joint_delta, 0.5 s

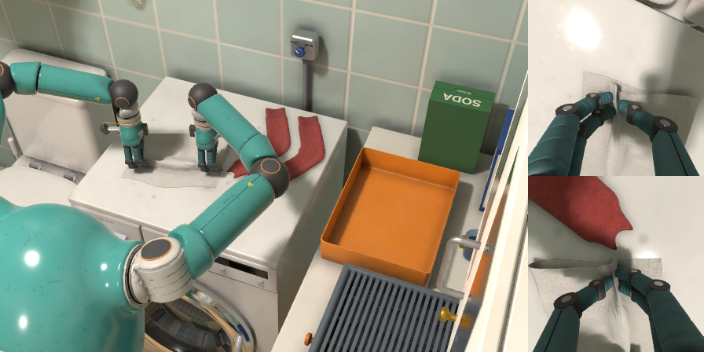R joints 106 46 -65 84 87 -96 -131, 567 -94 871, 0 0 -100, -98 -19 0, 2, tips 0 -11 145, 12 6 147, -12 10 147. L joints 128 55 -98 100 -75 74 84, 512 97 870, 0 0 -100, 96 29 0, 3, tips 0 11 145, 12 -11 146, -12 -6 147. Torso joints 384. Base. Camera -564 -744 2181, 63 28 -72, 37 -93 -3

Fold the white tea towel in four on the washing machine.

R499500500499499501500498t500505500i500492499m500491499 L500500500499500500499497t500499501i500509500m500504499 B500500500
